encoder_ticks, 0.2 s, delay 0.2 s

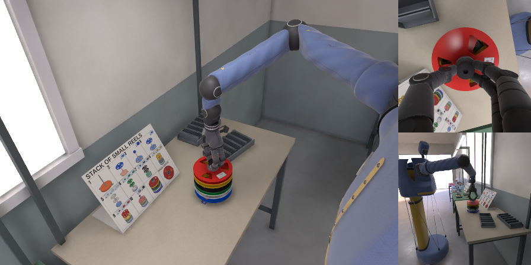R joints 98 43 -110 112 -74 0 7, 698 -226 189, 0 1 -100, -87 49 0, 28, tips 0 -26 176, 15 26 178, -15 24 177. Torso joints 835. Base. Camera 208 611 1040, 45 -68 -58, -85 -52 -4
3160,2534,797,3320,1207,2043,2129,28,0,-26,176,15,26,178,-15,24,177,835,0,0,2048

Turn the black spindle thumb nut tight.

3138,2543,830,3320,1182,2036,2637,13,0,-15,172,15,14,175,-15,16,175,833,0,0,2048
